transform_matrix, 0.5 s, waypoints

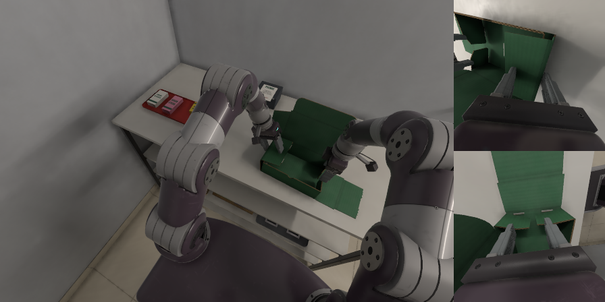R 501 -114 81, 2 0 -100, -100 0 -2, 60. L 508 98 83, 4 -46 -89, 8 89 -45, 53. Base. Head 29 54. Camera 4 36 721, 51 28 -81, 48 -88 0
right matrix: -0.001 -1.000 0.024 0.501 -1.000 0.001 0.001 -0.114 -0.001 -0.024 -1.000 0.081; gripper: 0.060
left matrix: -0.996 0.082 0.044 0.508 0.053 0.889 -0.456 0.098 -0.077 -0.451 -0.889 0.083; gripper: 0.053
base: 0.000 0.000 0.000
head: 0.499 0.950

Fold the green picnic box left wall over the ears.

right matrix: -0.002 -1.000 0.011 0.500 -1.000 0.002 0.000 -0.115 0.000 -0.011 -1.000 0.073; gripper: 0.061
left matrix: -0.995 0.084 0.050 0.513 0.062 0.938 -0.341 0.089 -0.076 -0.336 -0.939 0.073
head: 0.499 0.951
